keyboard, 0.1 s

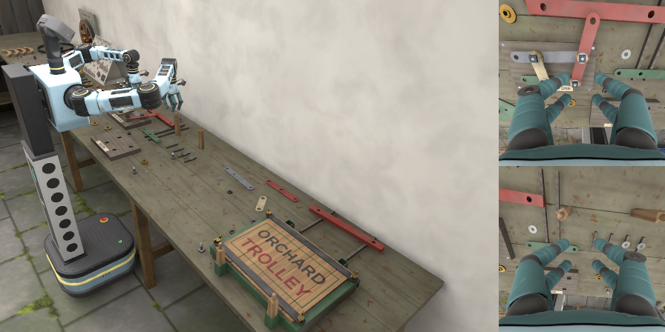R -373 781 1810, 0 100 0, 73 0 -68, 33, tips 18 -25 131, 19 25 131, -19 24 131, -19 -24 131. L -616 803 2009, 0 100 1, 66 1 -75, 33, tips 19 24 131, 19 -25 131, -19 -24 131, -19 24 131. Base. Camera 1797, 2 53 85, 100 -3 0

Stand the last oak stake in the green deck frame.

R> a1 f9 w8 q5
